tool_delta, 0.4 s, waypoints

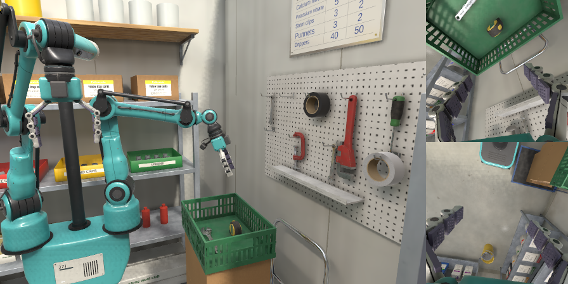R -361 126 640, 0 100 0, 93 0 37, 116. L 75 345 1115, 37 93 -6, 14 0 99, 98. Camera 1557, 0 19 98, 100 1 0

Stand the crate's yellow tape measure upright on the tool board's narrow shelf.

R500500500500500500500 L555505665476480453500
